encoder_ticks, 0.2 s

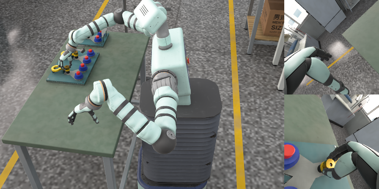R joints 83 63 -78 79 103 -47 14, 650 -231 862, 0 0 -100, 84 54 0, 21, tips 11 21 104, 18 53 105, 4 56 105. L joints -10 89 56 119 125 -107 61, 392 428 1088, 0 0 -100, -100 0 0, 81, tips 13 10 103, 18 -89 104, 3 -89 105. Torso joints 185. Base. Camera 100 1316 2022, 5 -75 -66, -100 -4 -2
2997,2763,1165,2949,3220,1513,2210,21,11,21,104,18,53,105,4,56,105,1937,3061,2691,3406,3470,833,2738,81,13,10,103,18,-89,104,3,-89,105,185,0,0,2048

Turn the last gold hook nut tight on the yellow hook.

2999,2762,1161,2949,3211,1515,2225,7,12,25,103,18,51,104,4,54,104,1938,3062,2690,3405,3470,833,2738,81,13,10,103,18,-89,104,3,-89,105,185,0,0,2048
